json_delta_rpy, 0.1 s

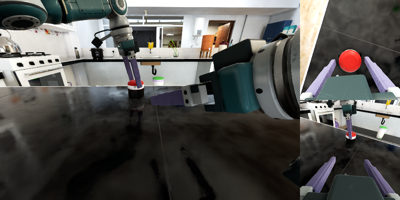R 354 172 87, 31 85 -42, 94 -35 0, 80. L 436 401 59, 20 -8 -98, -36 -93 1, 80. Camera 167 64 171, 66 63 -40, 69 -72 0

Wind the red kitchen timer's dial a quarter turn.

{"left": {"position": {"x": -0.1, "y": 0.1, "z": 14.8}}}
